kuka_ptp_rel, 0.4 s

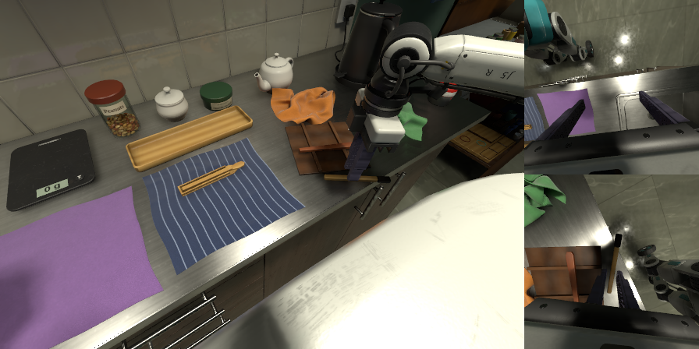R joints 121 91 -122 125 -91 90 -22, 325 -402 943, 0 0 -100, -82 57 0, 23. L joints 16 121 2 109 125 -98 17, 312 435 1160, 0 0 -100, 0 100 0, 128. Torso joints 382. Base. Head -32 50. Camera 135 -41 1347, 54 -34 -77, -53 -85 0

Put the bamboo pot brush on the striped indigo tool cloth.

R: PTP_REL {A1 -1.54, A2 -0.58, A3 -0.90, A4 -0.14, A5 -1.13, A6 -2.19, A7 0.40}
